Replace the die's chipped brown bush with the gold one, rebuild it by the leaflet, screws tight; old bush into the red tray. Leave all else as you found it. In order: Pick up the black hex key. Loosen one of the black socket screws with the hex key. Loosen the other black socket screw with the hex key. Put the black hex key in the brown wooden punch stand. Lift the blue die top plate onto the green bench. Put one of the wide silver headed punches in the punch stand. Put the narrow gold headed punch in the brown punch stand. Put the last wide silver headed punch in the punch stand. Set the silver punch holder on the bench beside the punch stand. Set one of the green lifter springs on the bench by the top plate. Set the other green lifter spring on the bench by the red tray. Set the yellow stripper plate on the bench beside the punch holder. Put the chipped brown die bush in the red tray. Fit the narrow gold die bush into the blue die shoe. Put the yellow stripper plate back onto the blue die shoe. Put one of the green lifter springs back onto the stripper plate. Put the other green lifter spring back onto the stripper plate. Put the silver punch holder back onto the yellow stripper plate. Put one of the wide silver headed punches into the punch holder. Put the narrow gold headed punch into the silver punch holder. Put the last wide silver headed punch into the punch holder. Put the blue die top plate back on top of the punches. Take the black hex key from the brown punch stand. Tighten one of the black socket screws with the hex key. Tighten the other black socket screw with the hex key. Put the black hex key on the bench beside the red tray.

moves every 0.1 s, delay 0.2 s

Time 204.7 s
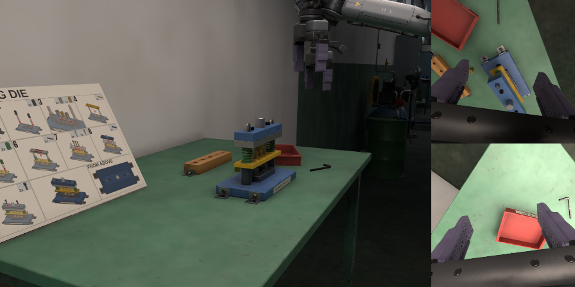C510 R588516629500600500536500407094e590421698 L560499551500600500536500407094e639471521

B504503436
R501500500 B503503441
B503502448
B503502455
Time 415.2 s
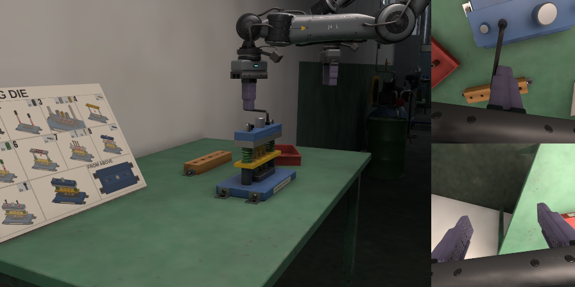C510 R607513664500600500497500400094e635418727 L519524540500600499422499438000e609469529

L524503481498497498500
L518518485498497497500
L509523493
L503520498
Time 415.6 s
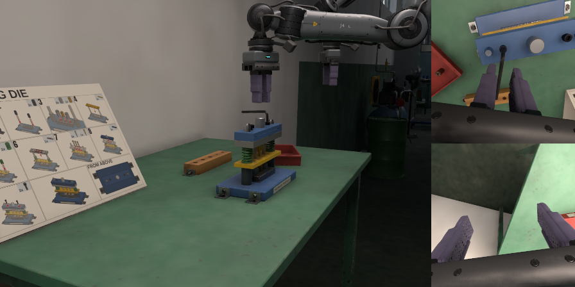C510 R607513664500600500498500400094e635418727 L528521532503600496425500434022e615473526

L501511500
hold
hold
L500500500499500500478
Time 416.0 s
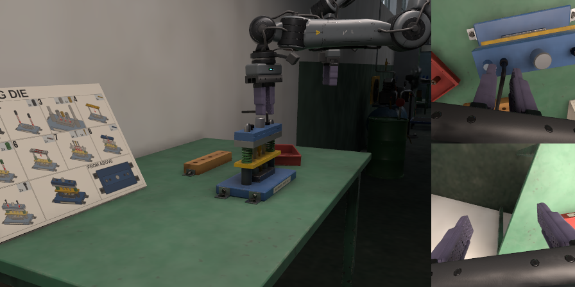C510 R607513664500600500498500400094e635418727 L529528531504600496425501434022e617473525

hold
hold
hold
hold
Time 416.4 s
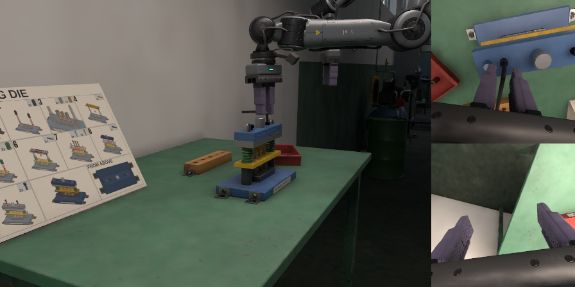C510 R607513664500600500498500400094e635418727 L529528531504600495425500434022e617473525

hold
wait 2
L499491500500499500500
L498482498500497501500
L494478489501488501500
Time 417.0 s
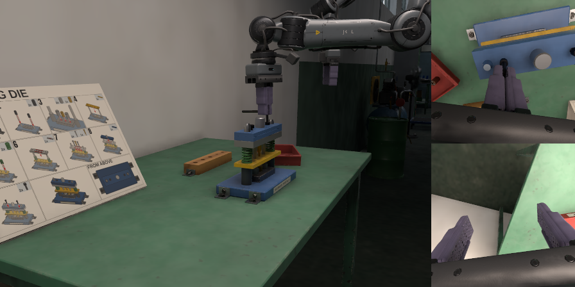C510 R607513664500600500498500400094e635418727 L529528531504600495425500434005e617473525

L491485479501477501500
L486490471501470501500
L483494466501467502500
L481496464501466503500
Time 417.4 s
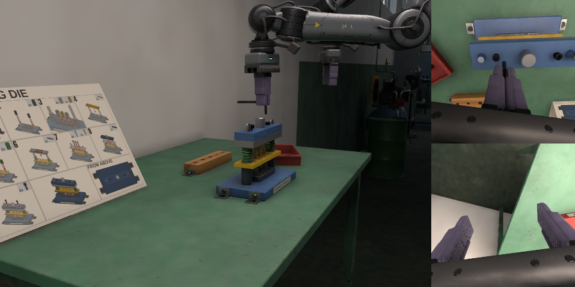C510 R607513664500600500498500400094e635418727 L527520527504600497439500421005e615473524

L482498464500467502500
L486499470500473502500
L490499479500480502500
L496500490499489501500
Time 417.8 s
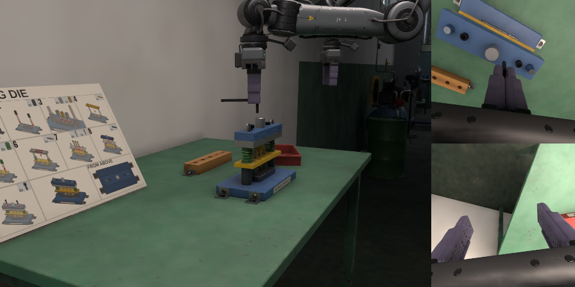C510 R607513664500600500498500400094e635418727 L519519511502600500486500401005e608468520

L498500496
L499500499500500500500
L500500500
L500501501
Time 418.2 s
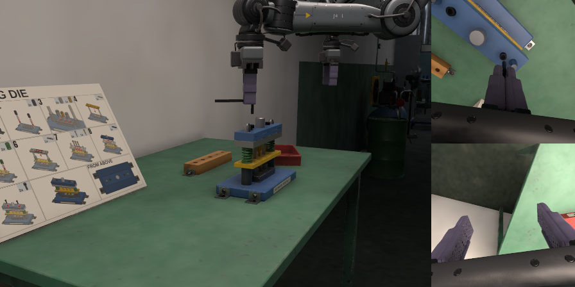C510 R607513664500600500498500400094e635418727 L517518505500600499505499400005e606466518

L500508501500501500500
L499514501500502500500
L499514501
L499511501
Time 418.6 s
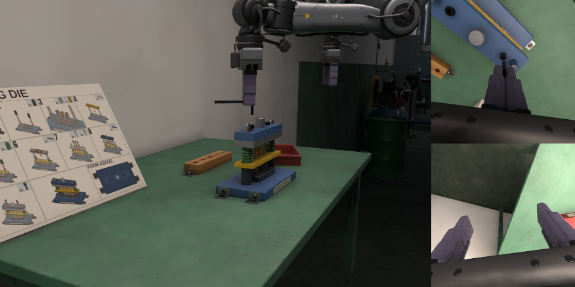C510 R607513664500600500498500400094e635418727 L516520505500600500504500400005e605466518

L500506500500501501500
hold
hold
hold
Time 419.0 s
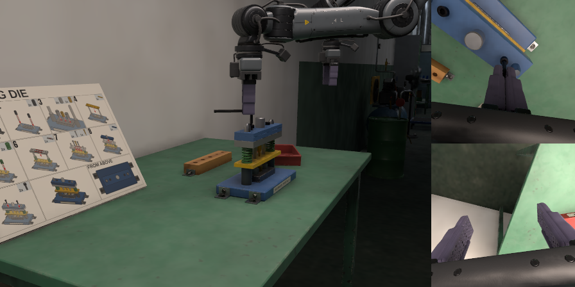C510 R607513664500600500498500400094e635418727 L516525506500600500503500400005e605466519

L500501500
hold
L500502500
L500503500
